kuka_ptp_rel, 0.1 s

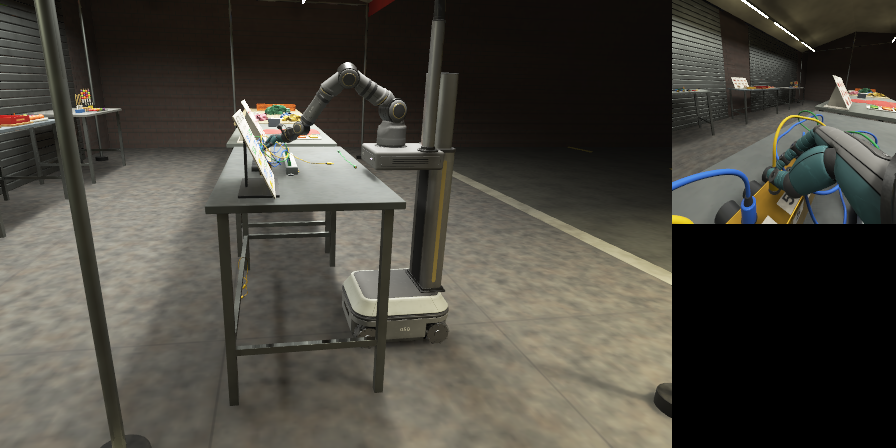R joints -16 51 -28 101 -137 26 -133, 633 -140 909, 72 6 -69, 24 -96 17, 0, tips 18 33 103, 15 48 105, 6 38 53. Torso joints 577. Base. Camera 620 1943 1203, -15 -94 -31, -99 15 2

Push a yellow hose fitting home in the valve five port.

PTP_REL {A1 -0.07, A2 -0.26, A3 -0.12, A4 0.10, A5 0.04, A6 -0.16, A7 -0.14}
